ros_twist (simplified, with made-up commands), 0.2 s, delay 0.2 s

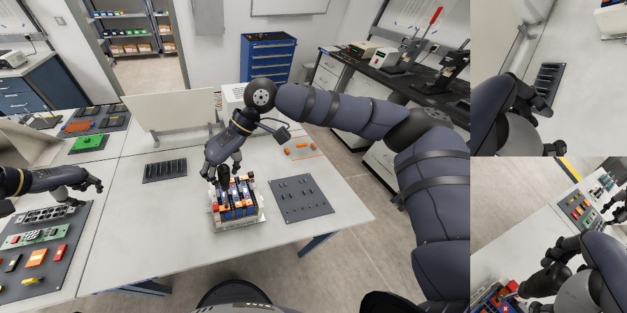R 400 9 304, 0 0 -100, -44 90 0, 44, tips 15 17 125, 24 76 125, 6 77 125, -10 40 66, -22 40 59. L 390 399 243, 0 0 -100, -82 57 0, 19, tips 15 -23 125, 16 -70 125, 6 -43 74, -10 -40 66, -21 -39 59. Base. Camera 130 -6 675, 67 -4 -74, -5 -100 0

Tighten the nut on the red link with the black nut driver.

right_twist: {linear: {x: 0.000, y: 0.003, z: 0.000}, angular: {x: -0.01, y: 0.03, z: 0.90}}
right_gripper: {position: 0.045}
right_thumb: {thumb_x: 0.000, thumb_y: 0.000, thumb_z: 0.000}
right_index: {index_x: 0.000, index_y: 0.000, index_z: 0.000}
right_middle: {middle_x: 0.000, middle_y: 0.000, middle_z: 0.000}
right_ring: {ring_x: 0.000, ring_y: 0.000, ring_z: 0.000}
right_little: {little_x: 0.000, little_y: 0.000, little_z: 0.000}
left_twist: {linear: {x: 0.000, y: 0.000, z: 0.000}, angular: {x: 0.00, y: 0.00, z: 0.00}}
left_gripper: {position: 0.019}
left_thumb: {thumb_x: 0.000, thumb_y: 0.000, thumb_z: 0.000}
left_index: {index_x: 0.000, index_y: 0.000, index_z: 0.000}
left_middle: {middle_x: 0.000, middle_y: 0.000, middle_z: 0.000}
left_ring: {ring_x: 0.000, ring_y: 0.000, ring_z: 0.000}
left_little: {little_x: 0.000, little_y: 0.000, little_z: 0.000}
cmd_vel: {linear: {x: 0.000, y: 0.000}, angular: {z: 0.00}}
